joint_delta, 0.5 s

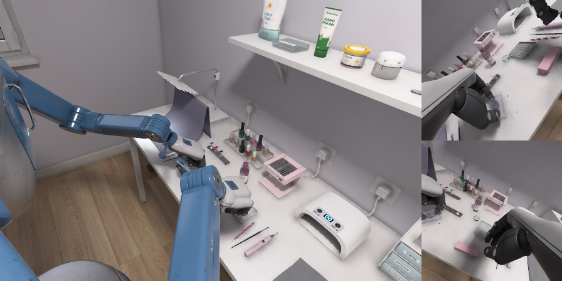R joints 26 62 -46 127 34 -65 62, 611 -259 118, 0 18 -98, 100 0 0, 9, tips 22 51 177, 34 81 178, 9 81 177, -14 57 94, -30 56 85. L joints 31 26 -55 110 16 -76 41, 654 12 30, 0 1 -100, -94 33 0, 12, tips 21 -44 176, 22 -90 177, 9 -64 89, -15 -61 80, -31 -60 72. Torso joints 411. Camera 262 -666 779, 47 66 -59, 83 -56 3

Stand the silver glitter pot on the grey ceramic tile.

R500500500500500500500499t500500499i500500499m500500500r500500500l500500500 L497500499497497505500488t501487496i502513496m500500500r500500500l501500500
